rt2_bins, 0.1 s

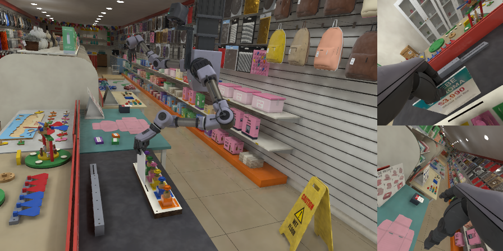R 540 -746 609, -7 -20 -98, 15 -97 18, 96, tips 15 -12 123, 26 105 124, 5 106 125, -16 106 122, -40 102 103. L 369 431 212, 6 2 -100, -96 -26 -6, 0, tips 15 -38 123, 21 -51 125, 5 -51 125, -12 -43 55, -28 -40 51. Base. Camera 309 1682 745, -14 -95 -28, -99 12 8

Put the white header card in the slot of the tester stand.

0 128 128 128 128 128 128 0 128 128 128 128 128 128 128 128 128 128 128 128 128 128 128 123 129 125 128 128 128 254 128 128 128 128 128 128 128 128 128 128 128 128 128 128 128 128 128 128
